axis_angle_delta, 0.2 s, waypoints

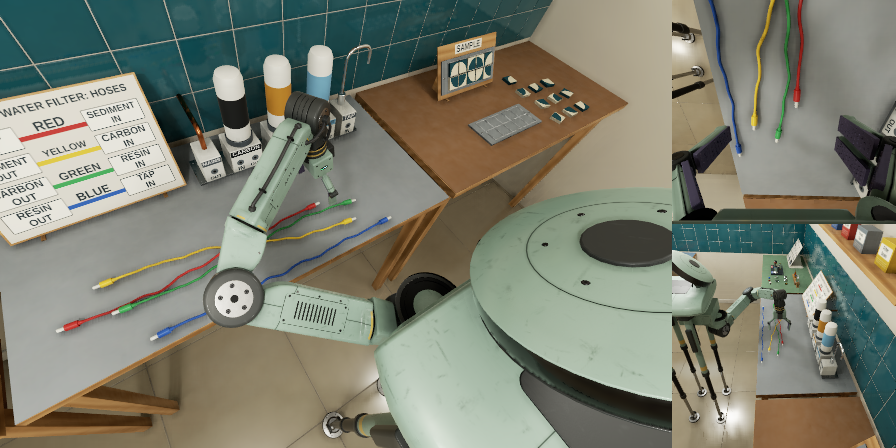R 634 -9 985, 1 -17 -98, 100 5 0, 120. Base. Camera 195 289 1616, 42 -36 -83, -52 -84 11

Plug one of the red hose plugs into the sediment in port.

position: 2.1 0.5 -4.5; gripper: 7.6
base: 0.0 0.0 0.0
